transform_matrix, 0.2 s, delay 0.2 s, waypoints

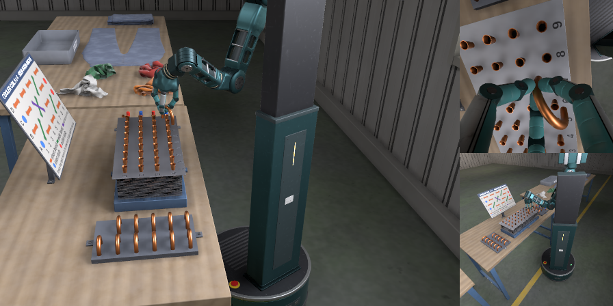R 128 401 202, 22 2 -98, -92 -32 -21, 7, tips 0 -11 152, 10 6 152, -11 6 152. Base. Camera -1284 1243 869, 68 -57 -46, -62 -78 3
matrix: 0.321 -0.922 0.219 0.128 -0.946 -0.325 0.020 0.401 0.052 -0.213 -0.976 0.202; gripper: 0.007; thumb: 0.000 -0.011 0.152; index: 0.010 0.006 0.152; middle: -0.011 0.006 0.152
base: 0.000 0.000 0.000

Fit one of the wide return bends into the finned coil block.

matrix: 0.394 -0.895 0.209 0.085 -0.918 -0.395 0.041 0.435 0.045 -0.208 -0.977 0.202; gripper: 0.000; thumb: 0.000 -0.003 0.147; index: -0.002 -0.001 0.145; middle: 0.001 0.000 0.145
